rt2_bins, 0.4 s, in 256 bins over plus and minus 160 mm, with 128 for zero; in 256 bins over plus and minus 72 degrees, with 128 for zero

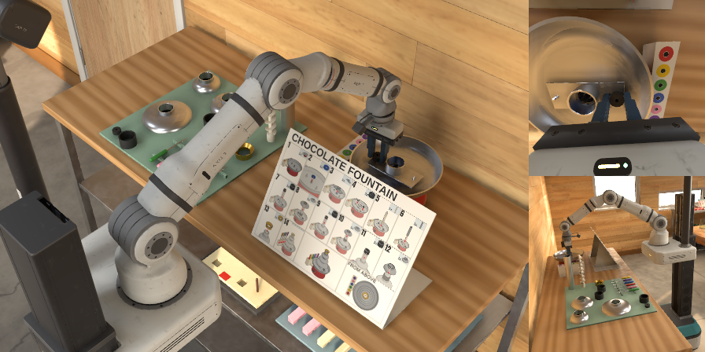R 734 -81 113, 1 -1 -100, -10 99 -1, 25. Base. Camera -453 -906 1384, 50 53 -68, 71 -71 -3

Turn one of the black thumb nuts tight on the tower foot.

0 128 127 128 129 128 59 220 128 128 128
